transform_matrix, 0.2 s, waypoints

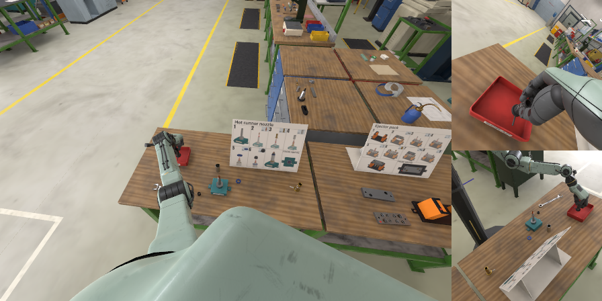R 641 -502 95, 0 0 -100, 40 -92 -1, 12, tips 19 39 148, 31 69 150, 8 71 149, -13 52 68. Base. Head -62 52. Camera 65 -67 926, 29 -54 -79, -88 -47 0
matrix: 0.918 0.398 -0.005 0.641 0.398 -0.918 0.003 -0.502 -0.003 -0.005 -1.000 0.095; gripper: 0.012; thumb: 0.019 0.039 0.148; index: 0.031 0.069 0.150; middle: 0.008 0.071 0.149; ring: -0.013 0.052 0.068
base: 0.000 0.000 0.000
head: -1.083 0.906

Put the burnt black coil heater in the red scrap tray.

matrix: 0.918 0.397 -0.001 0.642 0.397 -0.918 0.001 -0.503 -0.001 -0.001 -1.000 0.073; gripper: 0.000; thumb: 0.021 0.052 0.144; index: 0.030 0.063 0.148; middle: 0.007 0.066 0.147; ring: -0.013 0.051 0.068
